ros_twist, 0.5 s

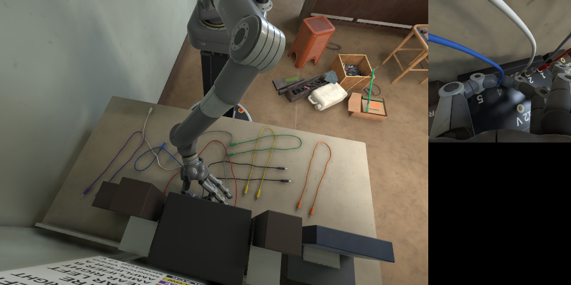R 698 81 40, 66 38 -64, -17 91 37, 5, tips 0 -17 157, 30 107 170, 0 12 158, -30 108 170. Base. Camera 817 158 863, -42 -10 -90, -22 98 0

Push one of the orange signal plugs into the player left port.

twist: {linear: {x: -0.035, y: 0.000, z: 0.028}, angular: {x: 0.00, y: 0.01, z: -0.01}}
gripper: {position: 0.023}
thumb: {thumb_x: 0.000, thumb_y: -0.007, thumb_z: -0.001}
index: {index_x: 0.000, index_y: 0.009, index_z: -0.007}
middle: {middle_x: 0.000, middle_y: 0.009, middle_z: 0.002}
ring: {ring_x: 0.000, ring_y: 0.011, ring_z: -0.011}
cmd_vel: {linear: {x: 0.001, y: 0.000}, angular: {z: 0.000}}
